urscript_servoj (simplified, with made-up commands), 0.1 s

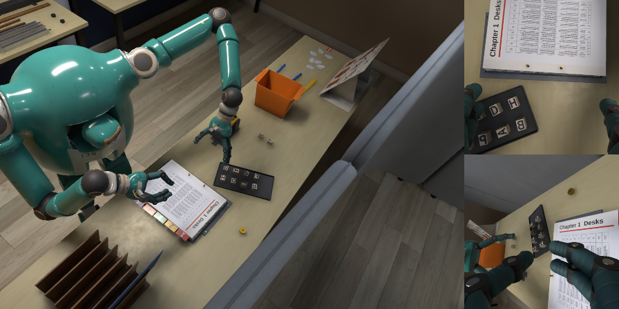R joints 38 2 -18 124 42 -89 137, 405 93 236, 29 81 -51, 27 -58 -77, 17, tips 0 -18 145, 12 16 146, -12 17 146. L joints 67 112 -73 127 -65 50 -145, 331 343 174, 9 -35 -93, -97 -22 -1, 126, tips 0 75 145, 12 -74 147, -12 -74 147. Torso joints 466. Base. Camera 870 -216 1152, -38 49 -78, 65 75 15
right: servoj([0.6580, 0.0344, -0.3215, 2.1721, 0.7304, -1.5508, 2.3921])
right: rq_move(220)
right: set_thumb([0.000, -0.018, 0.145])
right: set_index([0.012, 0.016, 0.146])
right: set_middle([-0.012, 0.017, 0.146])
left: servoj([1.1648, 1.9549, -1.2723, 2.2219, -1.1367, 0.8697, -2.5326])
left: rq_move(0)
left: set_thumb([0.000, 0.075, 0.145])
left: set_index([0.012, -0.074, 0.147])
left: set_middle([-0.012, -0.074, 0.147])
set_torso([0.466])
set_base([0.000, 0.000, 0.0000])

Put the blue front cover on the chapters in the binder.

right: servoj([0.8578, 0.1192, -0.1851, 2.0571, 0.9323, -1.6236, 2.2531])
right: set_index([0.012, 0.017, 0.146])
